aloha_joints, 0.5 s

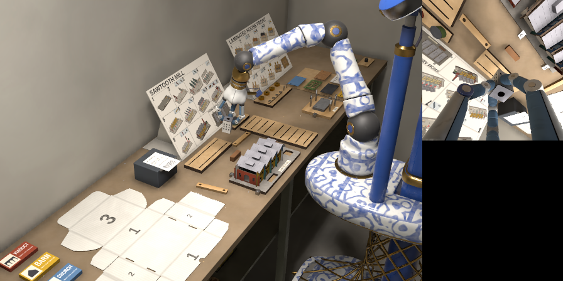R joints 39 35 72 102 -45 61 -58, 538 97 146, 23 0 -97, -25 97 -6, 19, tips 0 -3 145, 21 11 146, -22 13 146. Torso joints 515. Base. Camera -360 1680 1180, 45 -72 -53, -85 -52 -1
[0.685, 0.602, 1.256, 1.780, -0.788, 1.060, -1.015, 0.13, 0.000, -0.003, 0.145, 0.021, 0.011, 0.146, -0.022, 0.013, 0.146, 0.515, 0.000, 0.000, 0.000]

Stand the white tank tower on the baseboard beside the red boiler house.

[0.683, 0.602, 1.256, 1.780, -0.789, 1.060, -1.013, 0.03, 0.000, 0.002, 0.142, 0.002, 0.006, 0.137, -0.004, 0.007, 0.138, 0.515, -0.003, -0.098, -0.001]
